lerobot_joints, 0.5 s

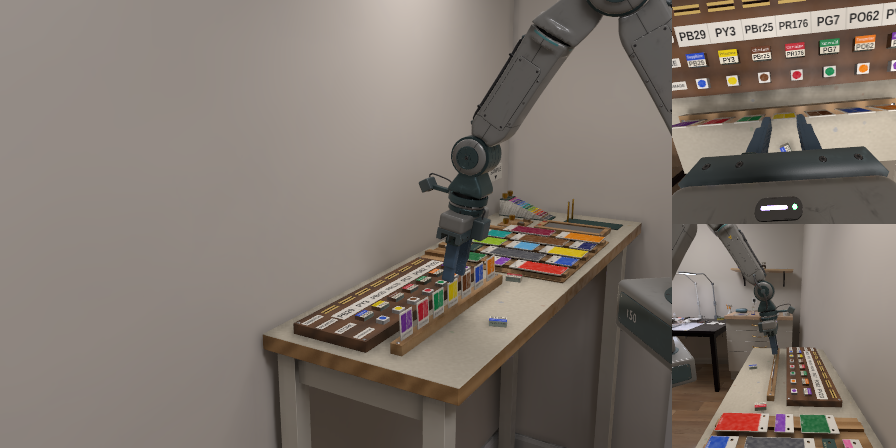R joints 16 24 -16 125 11 23 1, 439 -218 65, 13 -11 -99, -64 -77 0, 36. Torso joints 547. Base. Camera 756 1027 491, -8 -96 -25, -100 9 -2
{"j1.pos": 15.5, "j2.pos": 23.6, "j3.pos": -15.5, "j4.pos": 125.2, "j5.pos": 11.5, "j6.pos": 22.5, "j7.pos": 0.5, "grip.pos": 32, "t1.pos": 547.0, "forward.pos": 0.0, "left.pos": 0.0, "turn_left.pos": 0.0}

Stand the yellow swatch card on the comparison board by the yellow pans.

{"j1.pos": 16.9, "j2.pos": 26.1, "j3.pos": -14.0, "j4.pos": 125.7, "j5.pos": 12.7, "j6.pos": 19.6, "j7.pos": -0.5, "grip.pos": 42, "t1.pos": 547.0, "forward.pos": 0.0, "left.pos": 0.0, "turn_left.pos": 0.0}
